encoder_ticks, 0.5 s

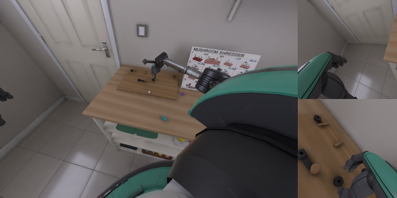R joints 52 54 -49 61 -133 54 -144, 601 -509 52, -1 2 -100, 87 -49 -1, 44, tips 16 17 125, 24 76 125, 6 76 125, -10 40 66, -22 39 60. L joints 53 41 -30 118 45 -104 42, 486 189 279, 0 0 -100, -100 0 0, 96, tips 15 12 123, 21 -106 124, 4 -106 125, -13 -107 122, -28 -104 102. Torso joints 351. Base. Head -37 46. Camera 79 -49 527, 53 -42 -74, -60 -80 2
2640,2659,1496,2737,533,2664,415,44,16,17,125,24,76,125,6,76,125,-10,40,66,-22,39,60,2656,2519,1706,3391,2555,859,2522,96,15,12,123,21,-106,124,4,-106,125,-13,-107,122,-28,-104,102,351,0,0,2048,1626,2571

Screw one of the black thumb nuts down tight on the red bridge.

2630,2660,1493,2741,529,2655,425,44,15,17,125,24,76,125,6,76,125,-10,40,66,-21,39,60,2656,2519,1706,3391,2555,859,2521,96,15,12,123,21,-106,124,4,-106,125,-13,-107,122,-28,-104,102,351,0,0,2048,1625,2569
